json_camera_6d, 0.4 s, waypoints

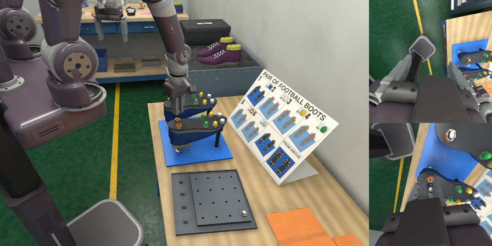R -26 -50 892, -3 78 62, 72 -41 56, 16. L -295 -352 974, -3 79 62, 99 12 -11, 94. Base. Camera 724, 3 -79 -62
{"right": {"position": [-0.026, -0.050, 0.892], "rotation": [-0.691, -0.463, 0.554, 0.722, -0.411, 0.557], "gripper": 0.016}, "left": {"position": [-0.295, -0.352, 0.974], "rotation": [0.158, -0.606, 0.780, 0.987, 0.120, -0.106], "gripper": 0.094}, "base": [0.000, 0.000, 0.000]}

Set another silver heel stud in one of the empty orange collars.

{"right": {"position": [-0.027, -0.043, 0.898], "rotation": [-0.690, -0.467, 0.553, 0.723, -0.412, 0.554], "gripper": 0.000}, "left": {"position": [-0.294, -0.352, 0.974], "rotation": [0.159, -0.608, 0.778, 0.987, 0.122, -0.106], "gripper": 0.094}, "base": [0.000, 0.000, 0.001]}
